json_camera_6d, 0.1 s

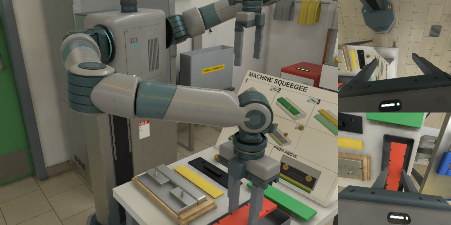R 170 236 735, 2 92 40, 60 31 -74, 47. L 285 -196 1162, 2 92 39, 66 -31 68, 128. Base. Camera 579, -2 -92 -39
{"right": {"position": [0.170, 0.236, 0.735], "rotation": [0.802, -0.251, 0.542, 0.598, 0.307, -0.741], "gripper": 0.047}, "left": {"position": [0.285, -0.196, 1.162], "rotation": [-0.747, -0.249, 0.616, 0.664, -0.307, 0.682], "gripper": 0.128}, "base": [0.000, 0.000, 0.000]}

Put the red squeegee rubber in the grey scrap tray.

{"right": {"position": [0.169, 0.236, 0.736], "rotation": [0.801, -0.251, 0.544, 0.599, 0.307, -0.740], "gripper": 0.037}, "left": {"position": [0.285, -0.196, 1.162], "rotation": [-0.747, -0.249, 0.616, 0.664, -0.307, 0.682], "gripper": 0.128}, "base": [0.000, 0.000, 0.000]}
